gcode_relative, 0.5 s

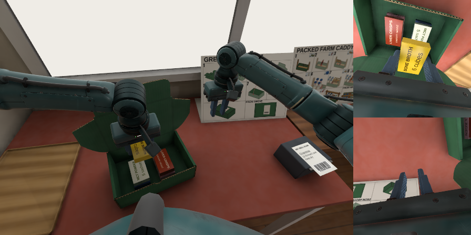R 525 -217 170, -1 0 -100, -10 99 1, 26. L 409 56 166, 16 6 -99, -25 97 1, 51. Base. Head -8 44. Camera 111 -11 570, 71 -10 -70, -14 -99 0

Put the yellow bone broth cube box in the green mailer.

T2 G91 G1 X16.3 Y-54.6 Z-81.7 A0.1 B0.2 C1.1 S41.0
